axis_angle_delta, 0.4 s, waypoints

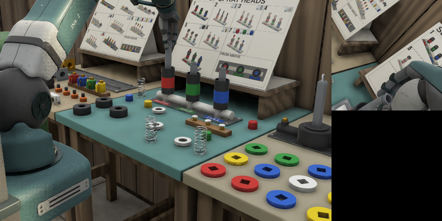R 767 165 201, 2 2 -100, 98 19 2, 12, tips 15 32 124, 24 59 125, 6 61 126. Base. Camera -337 -580 413, 78 53 -32, 57 -82 1

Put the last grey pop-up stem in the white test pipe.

position: 0.0 0.0 -5.2; rotation: -0.64 -0.28 -0.71 0.1; gripper: 0.0; thumb: 0.1 1.6 -0.5; index: -0.1 -0.7 -0.2; middle: 0.0 -0.8 -0.3
base: 0.0 0.0 0.0
